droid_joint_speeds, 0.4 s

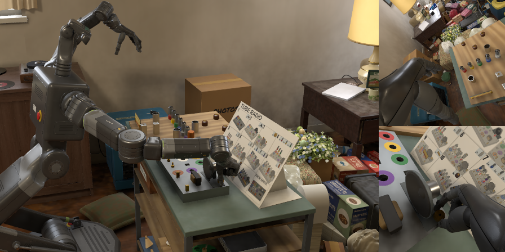R joints 69 77 -56 58 117 -71 -50, 498 -574 65, -8 16 -98, 90 44 0, 2, tips 3 34 125, 27 57 126, 6 45 69, -10 42 61, -22 41 56. L joints 139 49 -77 111 95 -103 62, 434 191 404, 0 0 -100, -100 0 0, 96, tips 15 12 123, 21 -106 124, 4 -106 125, -13 -107 122, -28 -104 102. Torso joints 161. Base. Camera -415 -1997 1006, 44 81 -39, 88 -47 1

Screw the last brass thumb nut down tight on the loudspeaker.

[0.00, 0.00, 0.00, 0.00, 0.00, 0.00, 0.00, 1.00, 0.009, 0.003, -0.007, -0.008, 0.003, -0.003, 0.000, 0.000, 0.003, 0.000, 0.000, 0.003, 0.000, 0.000, 0.000, 0.00, 0.00, 0.00, 0.00, 0.00, 0.00, 0.00, 0.00, 0.000, 0.000, 0.000, 0.000, 0.000, 0.000, 0.000, 0.000, 0.000, 0.000, 0.000, 0.000, 0.000, 0.000, 0.000, 0.000, 0.000, 0.000, 0.000]
